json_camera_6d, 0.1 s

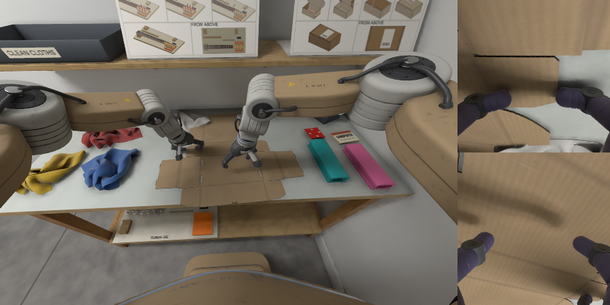R 34 34 587, -12 48 87, -89 34 -32, 79, tips 0 -48 146, 0 48 146. L -167 -15 680, 10 31 94, -99 12 7, 39, tips 0 28 130, 0 -28 130. Base. Head -3 49. Camera 1308, 0 -66 -76
{"right": {"position": [0.034, 0.034, 0.587], "rotation": [0.445, 0.809, -0.385, -0.887, 0.338, -0.315], "gripper": 0.079, "thumb": [0.000, -0.048, 0.146], "index": [0.000, 0.048, 0.146]}, "left": {"position": [-0.167, -0.015, 0.680], "rotation": [0.096, 0.942, -0.321, -0.990, 0.123, 0.066], "gripper": 0.039, "thumb": [0.000, 0.028, 0.130], "index": [0.000, -0.028, 0.130]}, "base": [0.000, 0.000, 0.000], "head": [-0.051, 0.852]}

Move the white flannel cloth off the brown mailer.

{"right": {"position": [0.034, 0.034, 0.587], "rotation": [0.445, 0.808, -0.385, -0.887, 0.338, -0.315], "gripper": 0.079, "thumb": [0.000, -0.048, 0.146], "index": [0.000, 0.047, 0.146]}, "left": {"position": [-0.172, -0.023, 0.672], "rotation": [0.092, 0.948, -0.305, -0.991, 0.117, 0.062], "gripper": 0.038, "thumb": [0.000, 0.028, 0.130], "index": [0.000, -0.029, 0.131]}, "base": [0.000, 0.000, 0.000], "head": [-0.051, 0.852]}
